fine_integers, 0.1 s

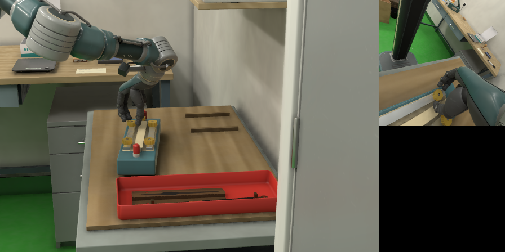R 439 -143 85, -1 0 -100, -58 81 1, 34, tips 15 22 124, 24 71 125, 6 71 125, -10 40 66, -22 39 59. Base. Camera 415 -1785 623, 10 94 -32, 99 -11 0
43853,-14266,8456,9563,-29886,-94,3413,1452,2217,12397,2391,7127,12483,641,7132,12507,-987,4005,6577,-2164,3927,5947,0,0,0

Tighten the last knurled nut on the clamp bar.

43789,-14217,8273,16507,-26676,-99,2928,1452,2517,12397,2391,6877,12483,641,6732,12507,-990,3996,6575,-2146,3929,5952,-1,8,-1
